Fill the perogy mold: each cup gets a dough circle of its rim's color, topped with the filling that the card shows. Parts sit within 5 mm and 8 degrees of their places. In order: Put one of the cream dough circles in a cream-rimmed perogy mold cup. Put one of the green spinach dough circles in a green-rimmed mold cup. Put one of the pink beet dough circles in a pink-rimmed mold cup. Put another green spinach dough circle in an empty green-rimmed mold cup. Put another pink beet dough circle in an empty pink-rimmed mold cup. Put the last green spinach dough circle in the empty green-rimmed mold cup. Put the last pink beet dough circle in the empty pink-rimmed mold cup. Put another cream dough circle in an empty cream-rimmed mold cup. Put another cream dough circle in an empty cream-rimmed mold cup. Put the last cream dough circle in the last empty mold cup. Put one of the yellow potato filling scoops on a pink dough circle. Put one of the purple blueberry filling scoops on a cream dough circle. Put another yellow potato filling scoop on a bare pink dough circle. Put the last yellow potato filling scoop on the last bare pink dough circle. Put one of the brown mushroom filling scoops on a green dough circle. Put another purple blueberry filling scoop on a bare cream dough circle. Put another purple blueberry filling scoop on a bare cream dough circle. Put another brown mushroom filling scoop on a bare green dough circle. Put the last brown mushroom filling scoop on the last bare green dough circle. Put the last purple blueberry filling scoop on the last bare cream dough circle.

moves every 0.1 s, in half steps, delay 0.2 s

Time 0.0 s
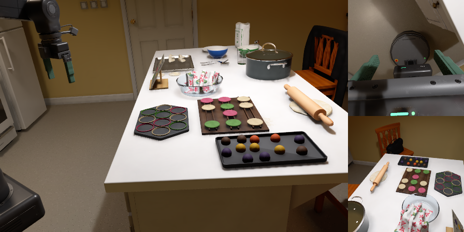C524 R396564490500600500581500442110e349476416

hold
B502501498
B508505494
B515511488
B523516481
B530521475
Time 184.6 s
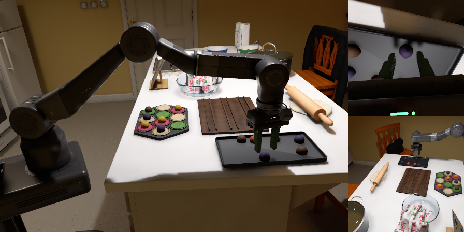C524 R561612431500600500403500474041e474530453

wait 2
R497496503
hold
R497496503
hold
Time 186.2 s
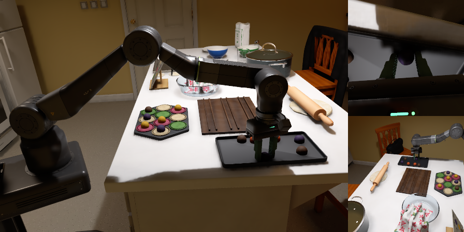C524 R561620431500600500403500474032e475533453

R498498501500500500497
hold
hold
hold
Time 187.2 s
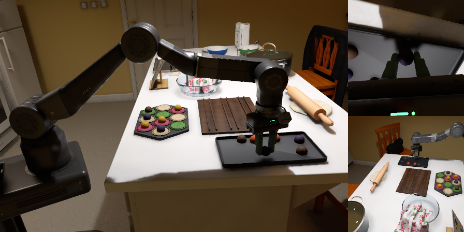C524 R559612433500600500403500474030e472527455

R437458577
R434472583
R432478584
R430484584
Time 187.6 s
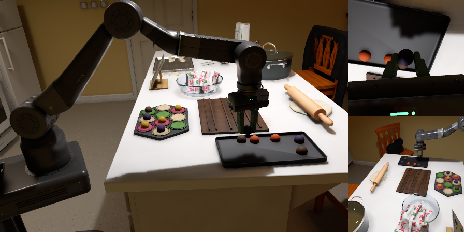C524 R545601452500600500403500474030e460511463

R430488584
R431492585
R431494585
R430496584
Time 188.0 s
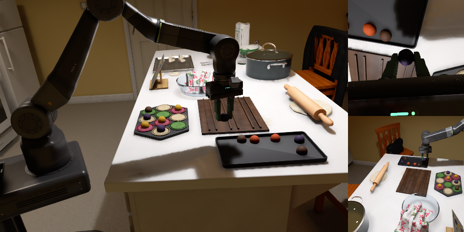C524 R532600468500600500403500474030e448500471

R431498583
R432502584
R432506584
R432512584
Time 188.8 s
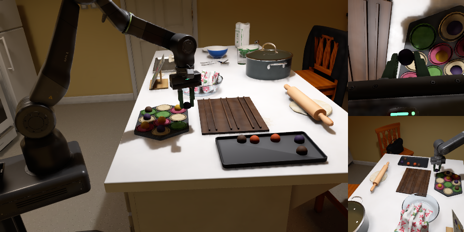C524 R502604504500600500403500474030e430491485

R475526529
R488516510
hold
R499498498
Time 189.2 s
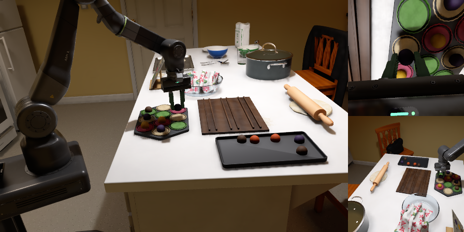C524 R496609511500600500403500474030e428491489

hold
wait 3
R500500497
hold
R499498498
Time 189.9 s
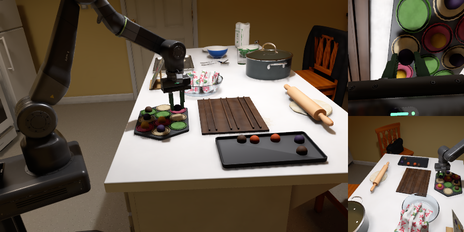C524 R497609511500600500403500474030e429492489

hold
hold
R497516500
R497532500
R497534500
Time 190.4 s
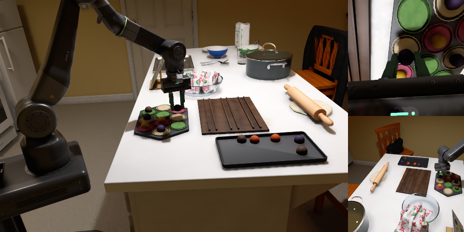C524 R496610511500600500403500474030e429492489

R499526498500500500511
R499516498
hold
hold
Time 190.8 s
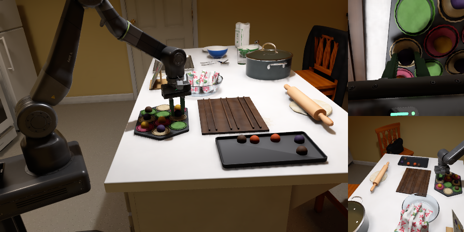C524 R496616511500600500403500474030e432494491

hold
R497500500
hold
hold
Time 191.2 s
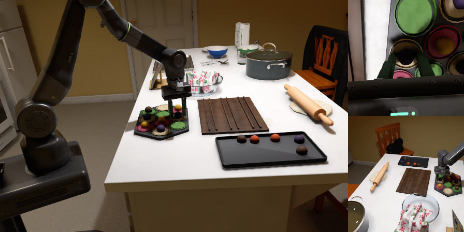C524 R496617511500600500403500474041e432494491

R499498498
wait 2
R499478498
R502456496
R522446476500494500500
R545450454500486500500
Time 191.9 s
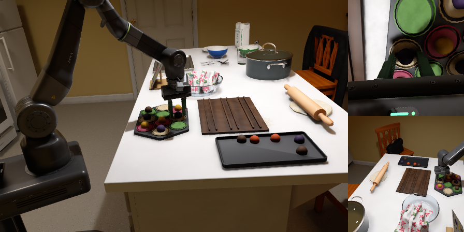C524 R497612511500600500403500474041e430493490

R560464438500484500500
R566476433500486500500
R569486430500486500500
R568490429499484498500
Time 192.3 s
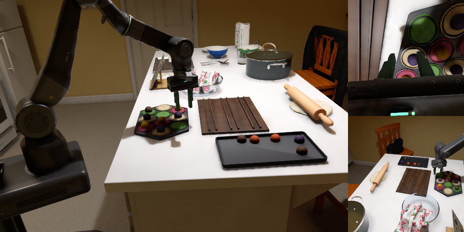C524 R507605501500600500406500465041e434493484

R568494429499484498500
R569498430500486500500
R569504430500486500500
R568506431499484498500
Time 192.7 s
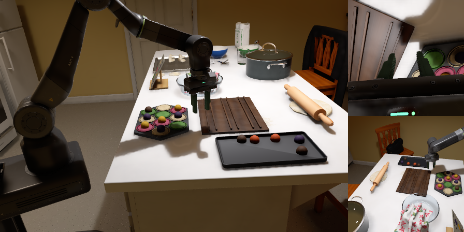C524 R523603486500600500411500455041e444499478

R568508431499484498500
R566512433500486500500
R563520435
R555526445
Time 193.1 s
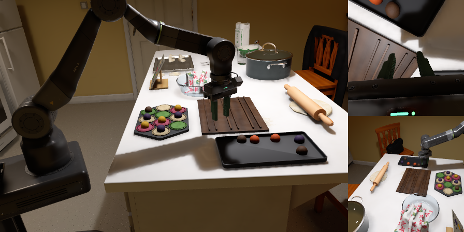C524 R540605469499600500417500444041e456508472

R537528460
R520526477
R508514491
hold
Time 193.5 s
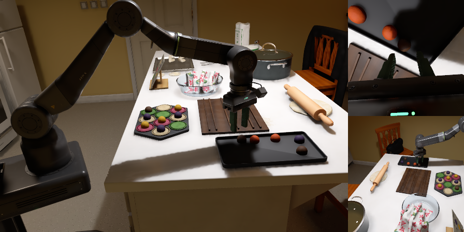C524 R549611460499600500418499443041e465516468

hold
hold
hold
hold
R497498503
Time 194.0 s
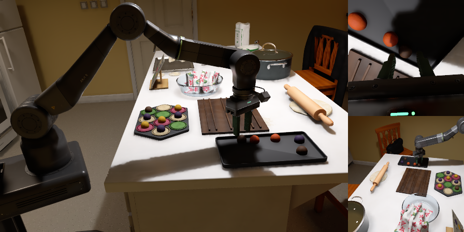C524 R550612459500600500418500443041e465517468

hold
R497498503
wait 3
R497512500
R497524500
R497524500
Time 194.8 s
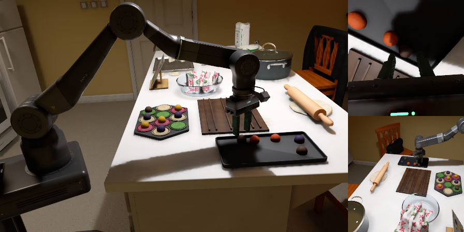C524 R550613459500600500418500443041e465517468

R497514500
R489506493
R480500488
R475496487
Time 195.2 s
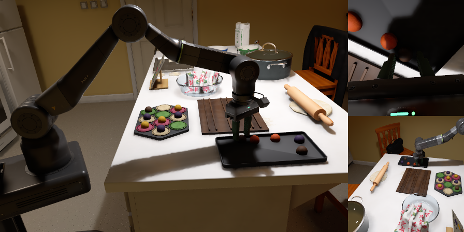C524 R549617459500600500418500443041e466518468

R477498488
R486502493
R496506498500498500497
R503510503
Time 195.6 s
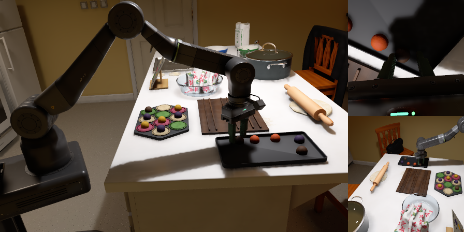C524 R545617456500600500418500443041e464515466

R505512506500500500496
R501508504
R498502501499500498497
hold
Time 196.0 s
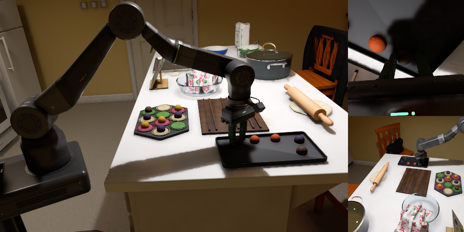C524 R546620457500600500418500443037e465517467

R498498501500500500497
hold
R498498501500500500497
hold
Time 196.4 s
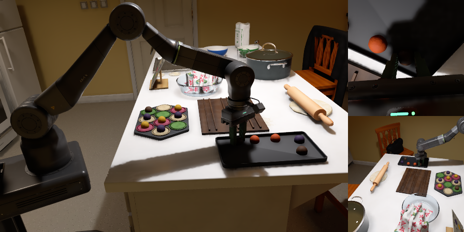C524 R546620457500600500418500443032e465517467

hold
hold
R497476500
R493452504
R474432522
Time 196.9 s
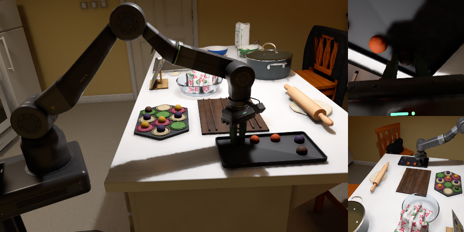C524 R546617457500600500418500443030e465516467

R456428543
R439440560
R428458570
R423472573
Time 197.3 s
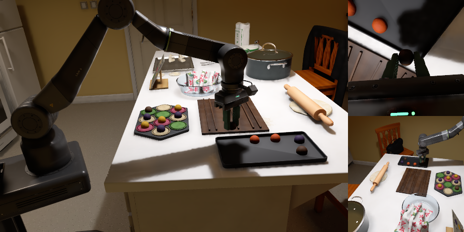C524 R536604467500600500418500443030e454505470

R423478576
R422486578
R420490576
R420494576
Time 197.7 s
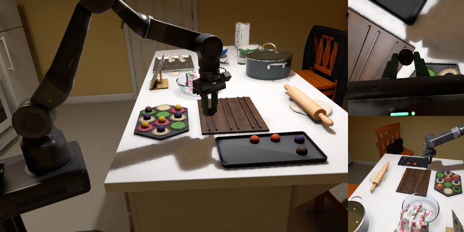C524 R521600481500600500418500443030e440495476

R420496576
R420500576
R420504576
R423510576
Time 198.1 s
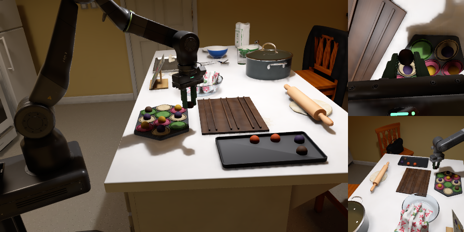C524 R504600498500600499418500443030e428489482

R423516573
R428522570
R434528562
R453530543
